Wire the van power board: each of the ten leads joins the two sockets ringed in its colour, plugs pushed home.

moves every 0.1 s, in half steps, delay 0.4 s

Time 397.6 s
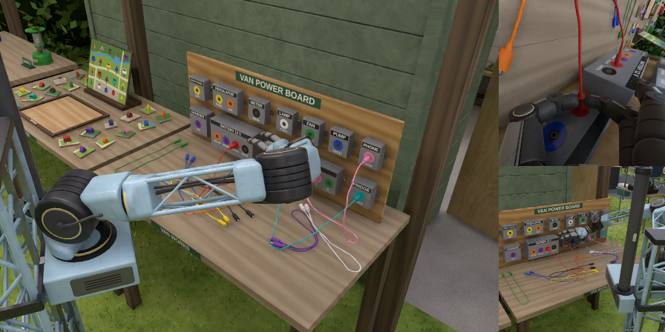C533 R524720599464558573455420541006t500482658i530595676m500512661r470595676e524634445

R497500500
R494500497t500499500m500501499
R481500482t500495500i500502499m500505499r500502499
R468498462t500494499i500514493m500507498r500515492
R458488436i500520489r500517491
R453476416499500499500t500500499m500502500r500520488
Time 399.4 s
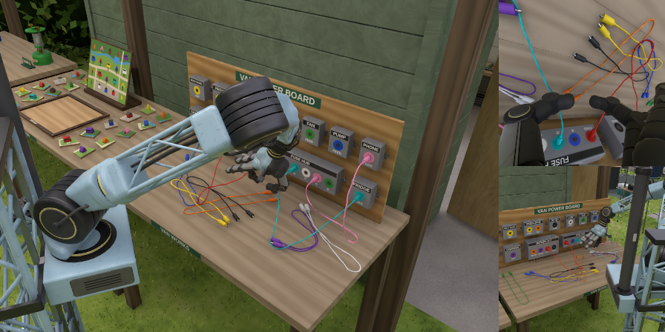C533 R518717548484595528412474539021t500477658i530624657m500521660r470620661e505591433

R567552541t500501499i500500501m500496498r500504496e545564540
R553542549t500500501i500501499m500504502r500503497e536558543
R539528540t500501501e525542537
R527518532r500505496e516528529
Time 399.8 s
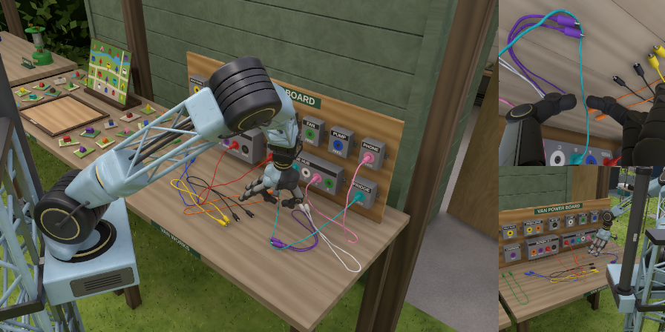C533 R533728537499599515405494531011t500480657i530624658m500514658r470621660e502585441

R515510519m500501501e508514517
R507504507r500503497e502504509
Re500498503
hold
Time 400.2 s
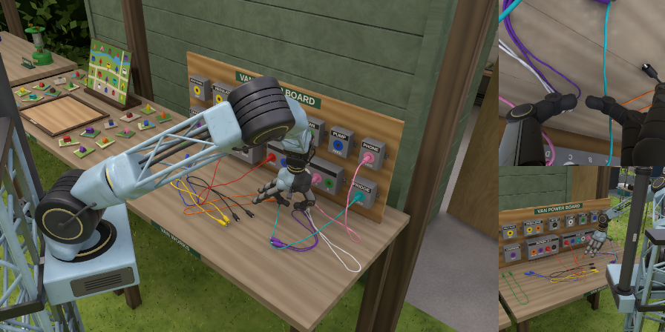C533 R543736546499599515405495531012t500480658i530624657m500516659r470621660e510597449

hold
R501506504500510500500
R500512508499520499500
R499518511499524499500
